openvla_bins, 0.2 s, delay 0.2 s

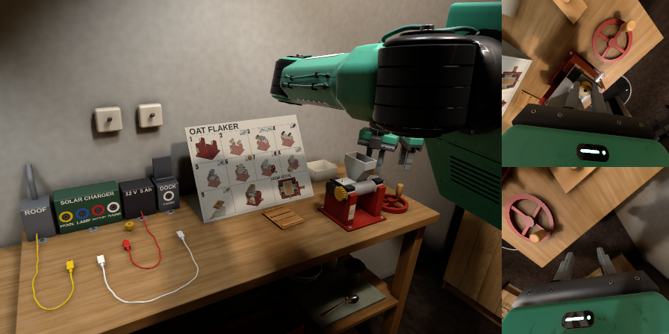R 565 -10 1304, -4 91 41, 2 -41 91, 46. L 388 2 1127, -4 91 41, 85 24 -47, 22. Base. Camera 1447, 3 -92 -40

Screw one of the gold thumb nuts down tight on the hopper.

128 128 128 128 128 128 106 128 128 128 129 110 120 86 128 128 128
